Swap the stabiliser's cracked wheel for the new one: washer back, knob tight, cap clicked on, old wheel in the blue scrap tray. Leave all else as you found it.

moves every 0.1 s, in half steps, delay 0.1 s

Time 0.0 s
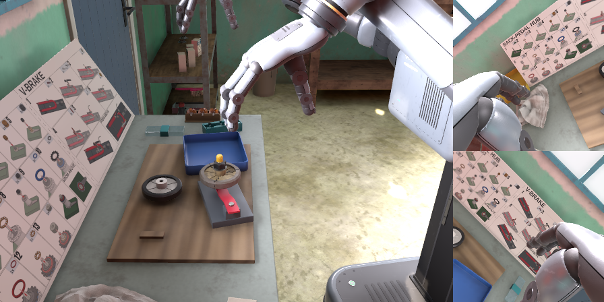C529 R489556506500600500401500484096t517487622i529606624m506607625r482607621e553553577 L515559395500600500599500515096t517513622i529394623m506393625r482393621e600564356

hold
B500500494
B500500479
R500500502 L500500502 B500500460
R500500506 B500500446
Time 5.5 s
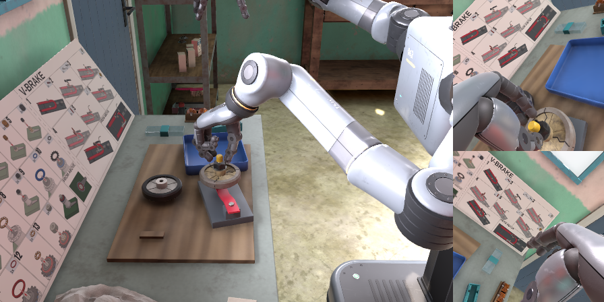C529 R496556535500600500400500503096t517487622i529606623m506607625r482607621e573553592 L494610451501600500590499455018t517471624i525436625m506437625r487460566e571588372

Lt500495500i500505500m500505500
Lt500495500i499505500m500505500
Lt500498500i499505500m500500499
Li500502500m500502499
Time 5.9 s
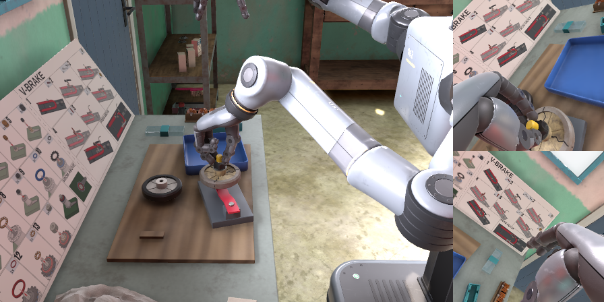C529 R496556535500600500400500503096t517487622i529606623m506607625r482607621e573553592 L494611451500600500590499456010t517468624i525441625m506440626r487460566e571588372

Lt501484495i499507497m500509496r500500499
Lt503471488i499513494m500515493r500500497
Lt504470487i499515493m500516492
Lt504470487m500517492r500500497
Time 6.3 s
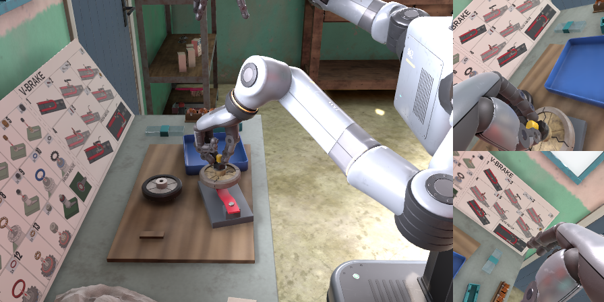C529 R496556535500600500400500503096t517487622i529606623m506607625r482607621e573553592 L494611451500600500590500455008t516466624i524442625m506440625r487460564e571588372

Li499516493r500500497
L500500500500500500500t505470487m500518491
Lt506468485i499516494m500519490r500500497
Lt506470487i499514495m500518491r500500497
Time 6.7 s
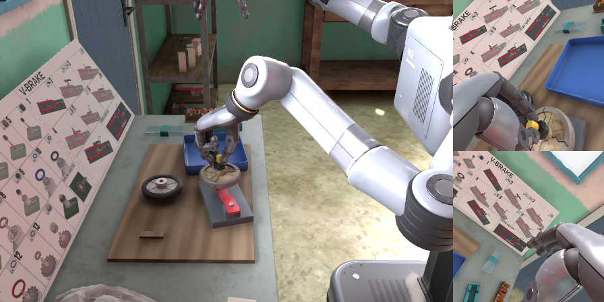C529 R496556535500600500400500503096t517487622i529606623m506607625r482607621e573553592 L494611451500600500589500455007t515466623i524444624m506440625r487460561e571588372

L500496500t506471487m500517491
L500492500r500499498
L500488500i499514494r500499498
L500482500t507468485i499516493m500520490
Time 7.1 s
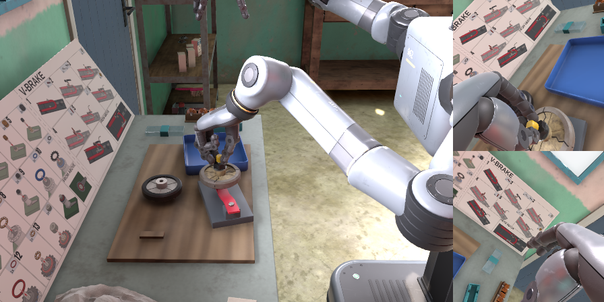C529 R496556535500600500400500503096t517487622i529606623m506607625r482607621e573553591 L494610451500600500589500455007t516465623i524443625m506440626r487459558e571588372

L500476500t508464481i499518491m500519489r500499499
L498470502t508462479i498523489m500510494
L500464502t506462480i498521490m500512493r500499499
R502500502 L502482502t505468484i498526489m500505498
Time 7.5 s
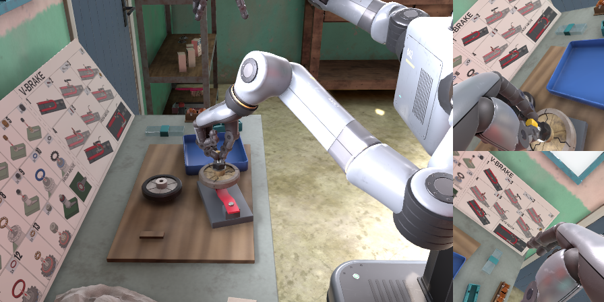C529 R496556535500600500400500503096t517487622i529606623m506607625r482607621e573553591 L494606451500600500590500455000t516458621i525439626m506455618r487458557e570586372

Lt504479491i498525490r500499499
L500500500t504481492i498525490m500504499
L502502498m500504498
R502498500 L502500498i498524490m500502499
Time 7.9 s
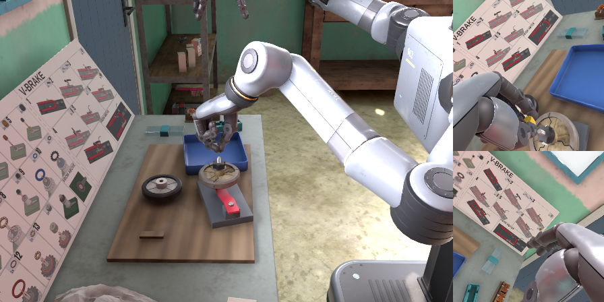C529 R496556535500600500400500503096t517487622i529606623m506607625r482607621e573553592 L494604451500600500590500455000t516458622i525438626m506455619r486457556e570586372

hold
hold
hold
hold
hold
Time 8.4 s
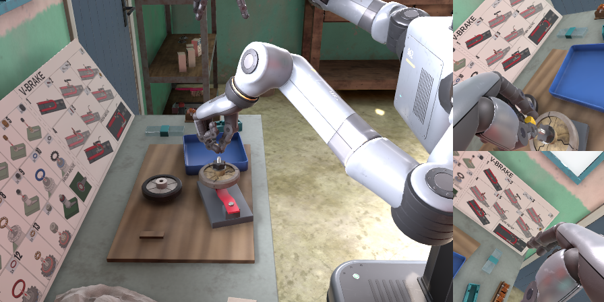C529 R496556535500600500400500503096t517487622i529606623m506607625r482607621e573553592 L494604451500600500590500455000t516458622i525438626m506455620r486457556e570586372

L498488498t502490496i499512496m500501499e500486496
L496478496t500500499i500501500m500499500e498484498
L494478496t500501500i500499500
L496482496t500502500i500499500m500498500
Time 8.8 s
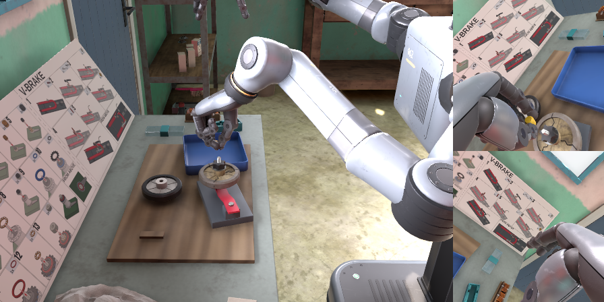C529 R496556535500600500400500503096t517487622i529606623m506607625r482607621e573553592 L494601450500600500590500455000t516460622i525436627m506455619r486457556e569584372

Lt500502500i500499499m500497500
L500496498t499503500i500499499m500496500
Lt500509501i501495498m500484503r500502504
Lt500516501i501490498m500478504r500501505
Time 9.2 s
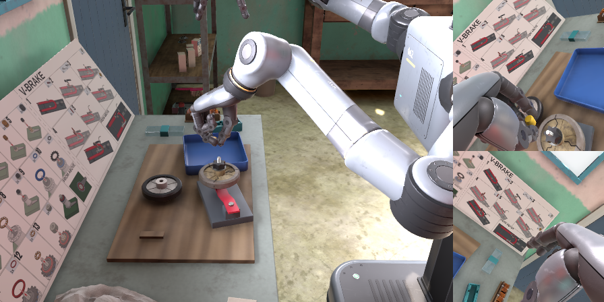C529 R496556535500600500400500503096t517487622i529606623m506607625r482607621e573553592 L493600450500600500590500455006t516463622i525433626m506450619r486457556e569583372

L500500500t501518501i501491499m500479505r500501505
Lt501515501i501493500m500487503
Lt500516502i501490502m500503496
Lt500523501i502484501m500519477r500501502
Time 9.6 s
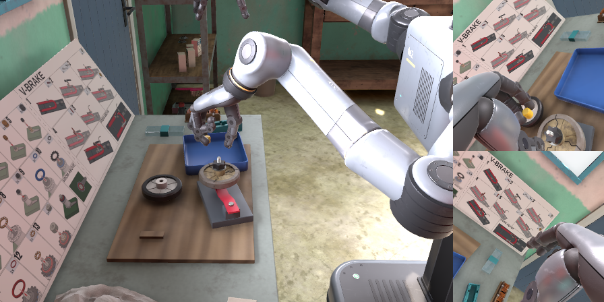C529 R496556535500600500400500503096t517487622i529606623m506607625r482607621e573553592 L493600450500600500590500455038t517481623i527419625m506433623r487458561e569583372

Lt501525500i502482500m500521464r500501504
Lt501523497i502482497m500515464r500501505
Lt500514497m500506477
Lm500501488
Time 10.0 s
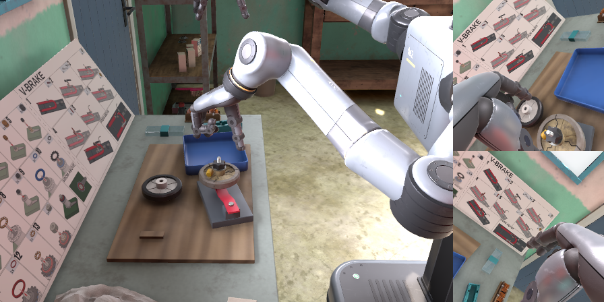C529 R496556535500600500400500503096t517487622i529606623m506607625r482607621e573553592 L493600450500600500590500455068t517511623i529396624m506456582r487460566e569583372

Lm500500493
hold
L500504500t500490501i499508501
L500512500t500485501i499514501
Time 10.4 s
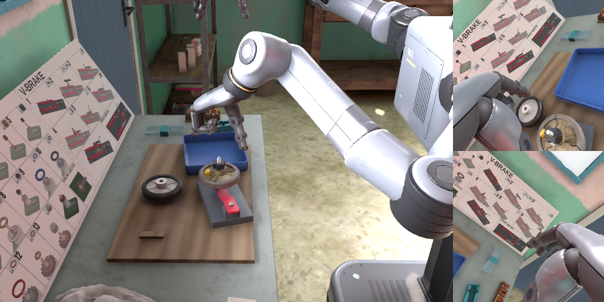C529 R496556535500600500400500503096t517487622i529606623m506607625r482607621e573553592 L493600450500600500590500455071t517513622i529395624m506456575r487460566e569583372

L500518500t500483497i499515500
L500520500t500486491i499512494
L500514500t500486485i499512486
L500506500t500489488i499511486
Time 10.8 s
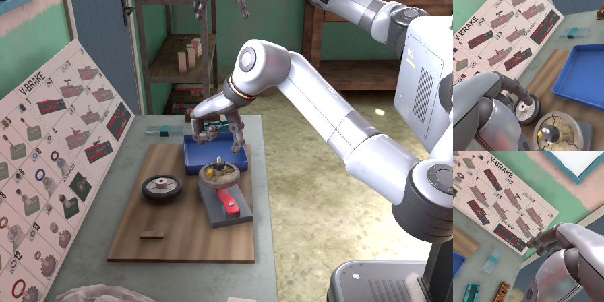C529 R496556535500600500400500503096t517487622i529606623m506607625r482607621e573553592 L493604450500600500590500455037t517490615i527416619m506456575r487460566e570585372

Lt500490493i499510490
Lt500491497i499510496
Lt501496499i500504498
Lt500500499i500501500
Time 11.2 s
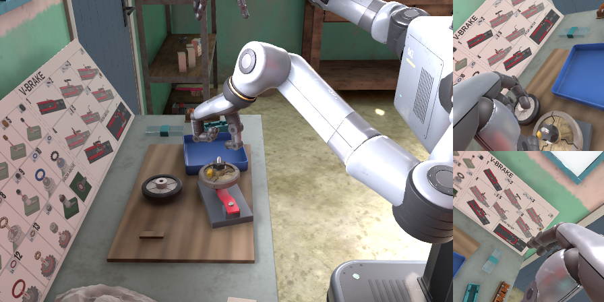C529 R496556535500600500400500503096t517487622i529606623m506607625r482607621e573553592 L493604450500600500590500455020t517479608i526428609m506456575r487460566e570585372

Lt500499500i500503500
hold
Lt500497500
Lt500492498i499508497m500500499r500500499
Lt499500500i500501500m500500501r500500501
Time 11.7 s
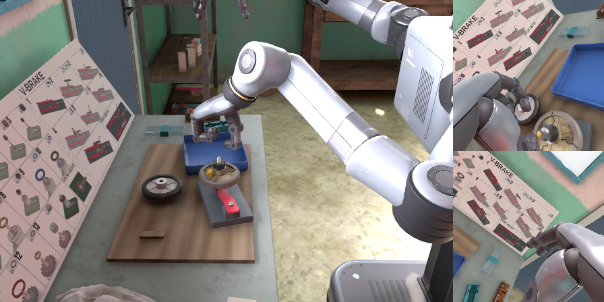C529 R496556535500600500400500503096t517487622i529606623m506607625r482607621e573553592 L493604450500600500590500455017t517477607i526431609m506456575r487460566e570585372

Lt500498499i500503499m500501500r500501500
Lt500502501i500496502m500500501r500500501
Li500497501
hold
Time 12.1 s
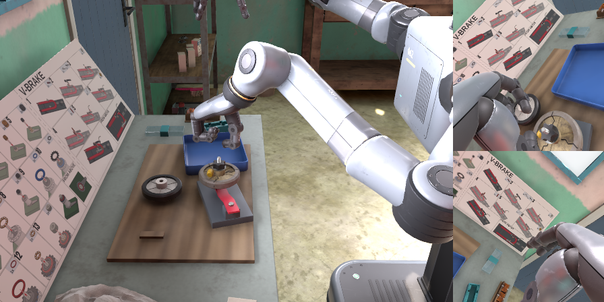C529 R496556535500600500400500503096t517487622i529606623m506607625r482607621e573553592 L493604450500600500590500455015t517475607i526432609m506456575r487460567e570585372

L500506500
L500516500t500501500
L498528500
L498536500
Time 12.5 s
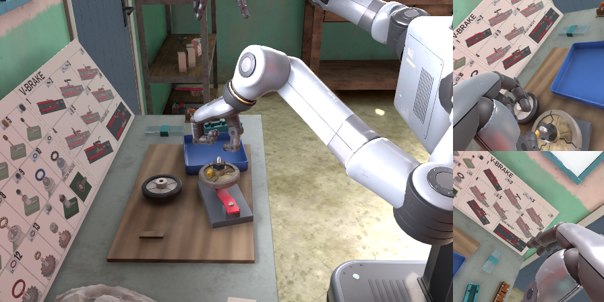C529 R496556535500600500400500503096t517487622i529606623m506607625r482607621e573553592 L493607450500600500590500455016t517476607i526431609m506456575r487460567e571586372

L500540500
L502534500
L502524502
L500512500
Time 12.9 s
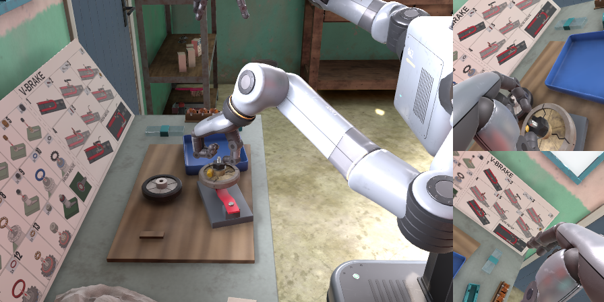C529 R496556535500600500400500503096t517487622i529606623m506607625r482607621e573553592 L493614450500600500590500455016t517476607i526431609m506456575r487460567e572589372

L500504500
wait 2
Lt500496500i499504500
Lt500495500i499505500
hold
